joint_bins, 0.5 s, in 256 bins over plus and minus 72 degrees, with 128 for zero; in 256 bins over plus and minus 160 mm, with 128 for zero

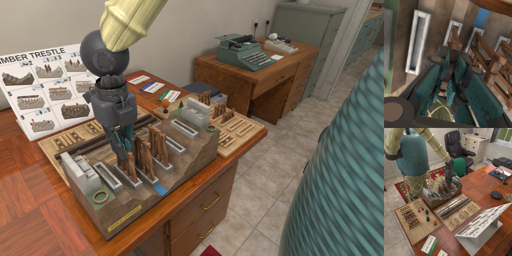R joints 141 -15 45 108 -30 -38 58, 539 216 161, 0 0 -100, 18 -98 0, 9. Torso joints 588. Base. Camera 111 330 525, 64 -50 -58, -59 -81 4

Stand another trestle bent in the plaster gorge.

128 128 128 128 128 128 128 55 128 128 128 128
